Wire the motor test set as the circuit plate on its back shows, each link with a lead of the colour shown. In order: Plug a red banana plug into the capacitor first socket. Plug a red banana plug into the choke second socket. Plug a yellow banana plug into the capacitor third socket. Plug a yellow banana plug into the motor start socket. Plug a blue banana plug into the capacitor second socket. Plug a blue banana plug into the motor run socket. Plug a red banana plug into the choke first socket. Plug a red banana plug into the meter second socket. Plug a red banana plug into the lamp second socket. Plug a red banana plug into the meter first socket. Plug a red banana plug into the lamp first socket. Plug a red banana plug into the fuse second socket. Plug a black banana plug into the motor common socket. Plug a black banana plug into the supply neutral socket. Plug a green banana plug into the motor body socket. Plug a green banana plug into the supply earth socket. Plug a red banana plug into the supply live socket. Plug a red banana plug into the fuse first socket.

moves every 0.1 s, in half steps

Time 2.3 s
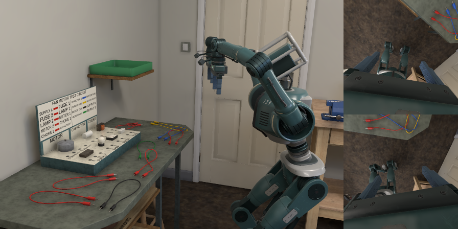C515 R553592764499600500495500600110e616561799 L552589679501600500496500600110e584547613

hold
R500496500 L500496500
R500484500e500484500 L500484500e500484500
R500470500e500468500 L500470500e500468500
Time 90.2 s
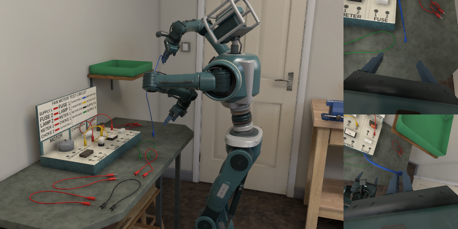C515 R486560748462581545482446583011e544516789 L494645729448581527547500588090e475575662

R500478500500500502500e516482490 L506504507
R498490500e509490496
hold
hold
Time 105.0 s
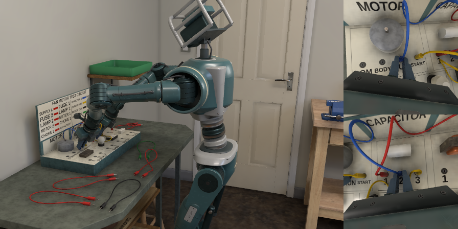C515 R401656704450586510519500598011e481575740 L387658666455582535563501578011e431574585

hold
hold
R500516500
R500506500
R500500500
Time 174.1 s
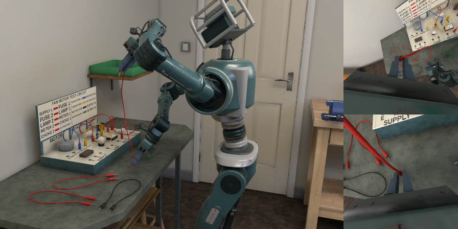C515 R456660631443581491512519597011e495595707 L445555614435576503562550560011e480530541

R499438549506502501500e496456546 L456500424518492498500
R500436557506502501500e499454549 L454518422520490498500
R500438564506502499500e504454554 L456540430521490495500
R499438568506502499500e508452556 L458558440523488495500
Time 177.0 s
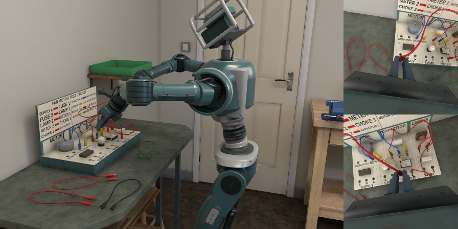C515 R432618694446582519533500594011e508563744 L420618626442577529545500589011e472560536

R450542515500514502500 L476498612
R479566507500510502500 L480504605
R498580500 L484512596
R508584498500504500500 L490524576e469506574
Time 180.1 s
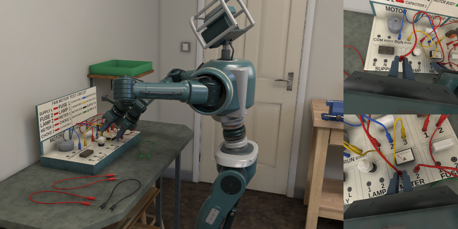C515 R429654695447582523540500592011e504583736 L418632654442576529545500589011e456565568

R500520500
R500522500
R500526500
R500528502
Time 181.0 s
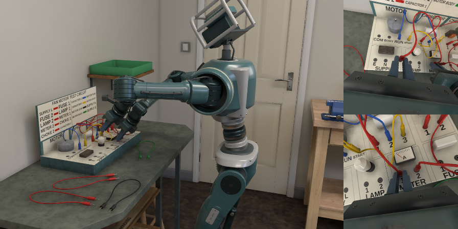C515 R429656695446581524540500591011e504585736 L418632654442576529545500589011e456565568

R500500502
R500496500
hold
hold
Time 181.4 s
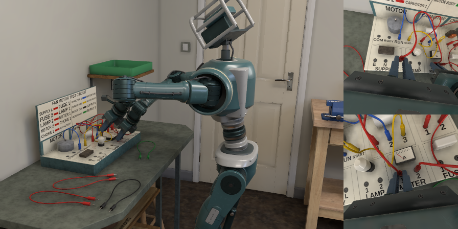C515 R429656695447582523540500592011e504585736 L418632655442576529545500589011e456565568

R500496500500500500515
hold
hold
hold
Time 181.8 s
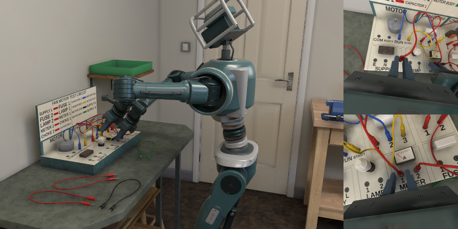C515 R429656695447582523540500592026e504584736 L418632655442576529545500589011e456565568

R502496500e498488500
R506490499e498486502
R511476495
R521462495
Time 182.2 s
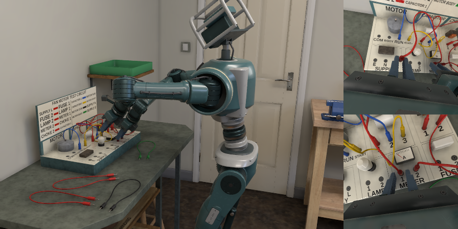C515 R430653695447582523540500592026e504582737 L418632654442576529545500589011e456565568

R528450498
R534444507500498498500
R544444523499496494500 L501502506
R550444540496492493500e545456558 L506504517
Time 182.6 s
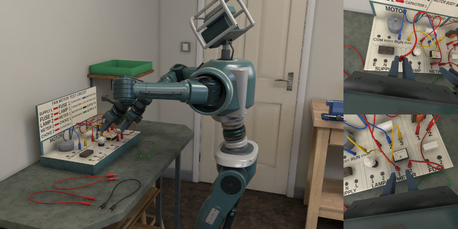C515 R438642697448582522539500592026e508576744 L418633655442576529545500589011e456565568

R555446555496490493500e559454565 L513508538
R559450565498490492500 L520512563
R562454568498488490500 L524516581
R563456570496488491500 L526522589e494518585
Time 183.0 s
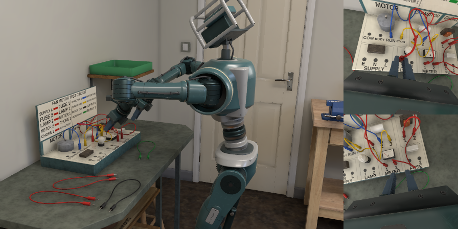C515 R450631709451586517531499595026e523568757 L422635667442577529545500589011e454568580

R563458572496488491500 L521528577e499518578
R565462572498488490500 L513540559
R565466570498488490500 L502548536
R560468569498490492500 L496548519
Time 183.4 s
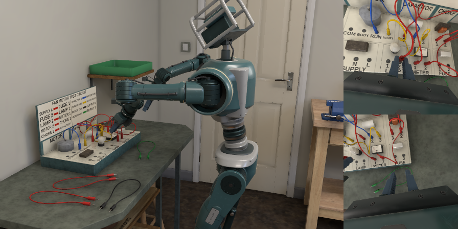C515 R464623724455589510523500597026e544564768 L425643680442577528545500590011e455573594

R549476557498492492500 L495540505
R532486536499494494500 L498524500
R516492519
L500502500
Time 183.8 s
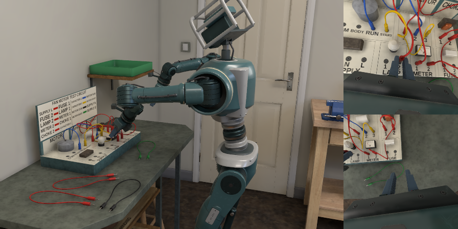C515 R472619733458591507518500598026e557564770 L424649680442576529545500589011e455577595

R501498504
R500500502500500500500
hold
L500500500
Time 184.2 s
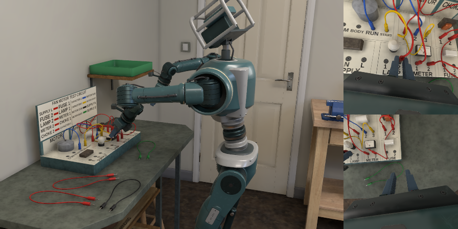C515 R472619733458591507518500598026e557564770 L424649680442576529545500589011e455577595

L500506500
L500514500500502498500
L502520502
L502520502500500498500
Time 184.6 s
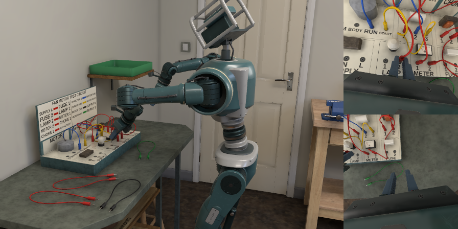C515 R472619733458591508518500598026e557564770 L424651680443577529546500589011e455578595

L500518502
L500512500
L500508498e500498502
L500508498
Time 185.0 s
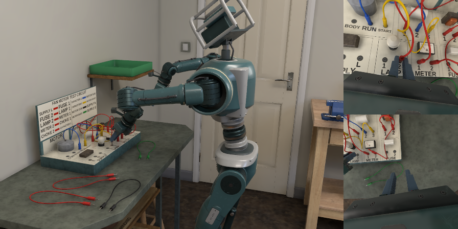C515 R472619733458591508518500598026e557564770 L424654680443577529545500589011e455580596

L500506500
L500506502
L500506502
L500506500
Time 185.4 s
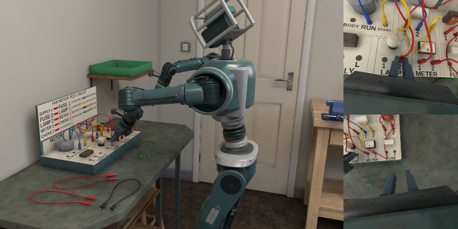C515 R472619733458591508518500598026e557564770 L424655681443577529545500589011e456580597

hold
hold
hold
L500510500
L500518500
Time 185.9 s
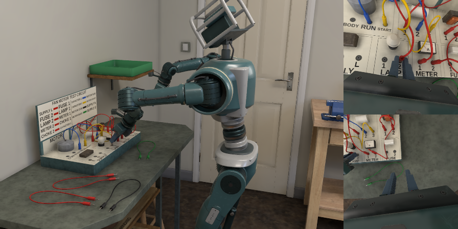C515 R472619733458591508518500598026e557564770 L424656681443577529545500589011e456581597

L500524500
L500524500
L500528500
L500532500
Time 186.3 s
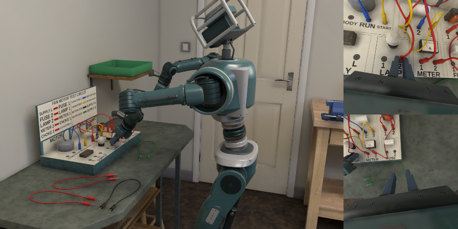C515 R472619733458590508518500598026e557564770 L424658681442576529545500589011e456583597

L500526500499500496500
R496502501
hold
hold
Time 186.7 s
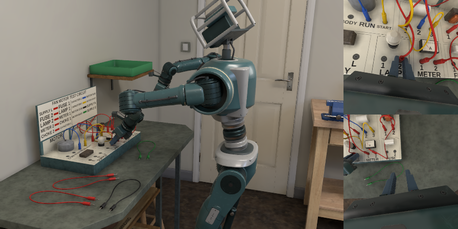C515 R472619733458590508518500598026e557564770 L424658681442576529545500589011e456583597

L500516500
L500508500
L500502500
L500496500
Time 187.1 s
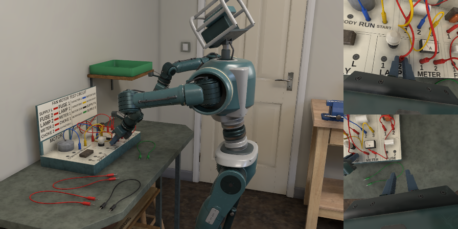C515 R472619733458591507518500598026e557564770 L424658681443577529545500589011e456583597

hold
hold
hold
L500496500500500500514
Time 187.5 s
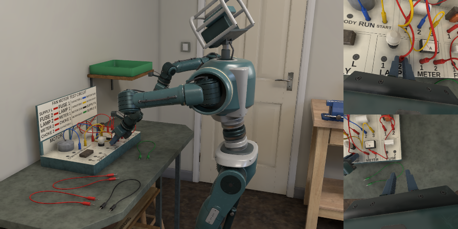C515 R472619733458591507518500598026e557564770 L424658681444578529545500589012e456583597

hold
hold
hold
L502498498e498492502
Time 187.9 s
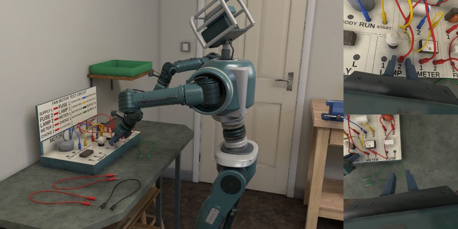C515 R472619733458591508518500598026e557564770 L424658681444578529545500589025e456583597

L505490497
L513478495
L520462487
L526450480500500498500
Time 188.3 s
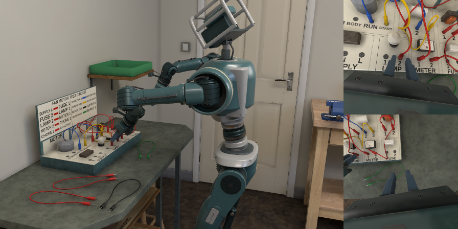C515 R472619733458591507518500598026e557564770 L427652679444577529545499589025e455579595

L528442469e493456467
L527438457497500495500
L522434444496500491500
L520434432494498489500
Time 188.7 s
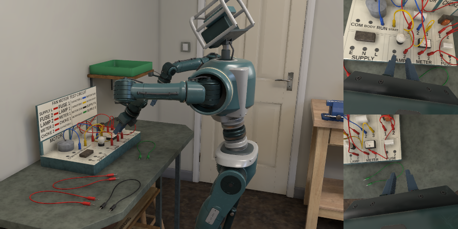C515 R472619733458591507518500598026e557564770 L433638669447581527545499589025e454570585

L520436426494498489500
L522440421493500487500
L522442415493500485500e518454416
L524452413491498486500e523456419
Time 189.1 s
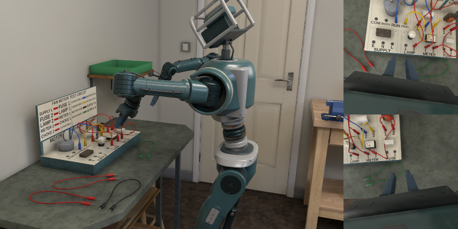C515 R472619733458591507518500598026e557564770 L437625652455586523545500589025e456560569

L522458415491498486500
L518470433493500487500
L512478452495500489500
L507490476
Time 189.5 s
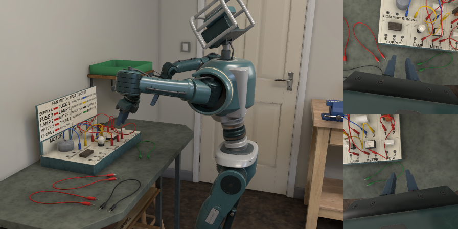C515 R472619733458591507518500598026e557564770 L441619639462590519544500590025e461556556

L502496491
hold
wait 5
L498500498
hold
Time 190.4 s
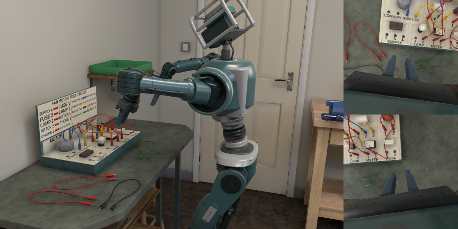C515 R472619733458591508518500598026e557564770 L441619639462591519544500590025e462555554

hold
hold
B502503500
B508509500
B516518500
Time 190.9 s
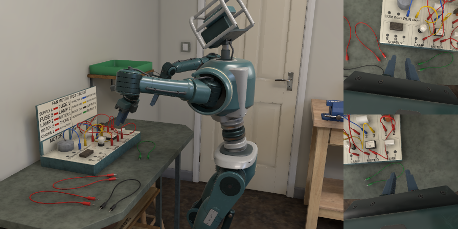C515 R471619733458590507518500598026e556564769 L440619638462591519544500590025e460556553

B522524499
B524527499
B522525500
B516518500
